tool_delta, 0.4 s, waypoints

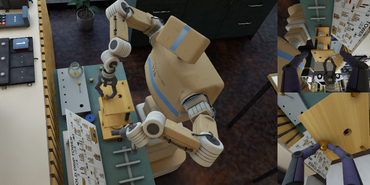R -21 1123 708, -5 98 -17, 96 0 -27, 17, tips 0 -17 145, 0 16 146. L 79 1039 490, -13 86 49, -97 0 -25, 90, tips 0 54 146, 0 -53 147. Base. Camera 1436, 11 83 55, 99 -13 0

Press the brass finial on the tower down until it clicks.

R500500502500500500505t500496500i500503500 L500500500500500500501t500500500i500499500 B500500500
